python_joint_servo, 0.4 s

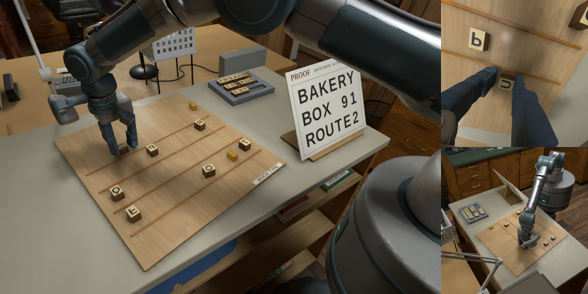R joints -23 65 57 0 58 26, 699 290 30, 0 0 -100, 5 100 0, 33. Torso joints 222. Base. Camera 140 489 514, 51 -55 -66, -72 -70 3
arm.servo_j([-0.409, 1.131, 0.993, 0.000, 1.011, 0.460])
arm.gripper.move(0.033)
torso.move(0.222)
base.move(0.000, 0.000, 0.000)

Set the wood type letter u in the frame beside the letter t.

arm.servo_j([-0.410, 1.133, 0.990, -0.001, 1.014, 0.461])
arm.gripper.move(0.018)
